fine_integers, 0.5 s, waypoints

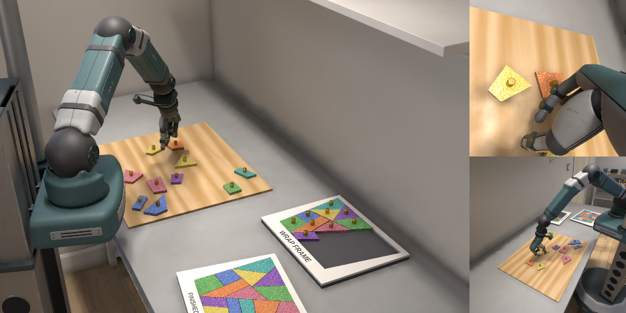R 264 569 53, -16 -28 -95, 40 86 -32, 13, tips 19 14 125, 21 43 118, 5 40 64. Base. Camera 302 -1335 985, 8 88 -46, 99 -11 -4
26440,56868,5310,-6532,-29405,4754,1280,1885,1390,12529,2130,4344,11815,521,3997,6421,0,0,0

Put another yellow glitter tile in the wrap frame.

22574,62527,4200,-6403,-29172,4782,1301,1915,1393,12527,2131,4348,11820,518,4005,6422,3,1,2
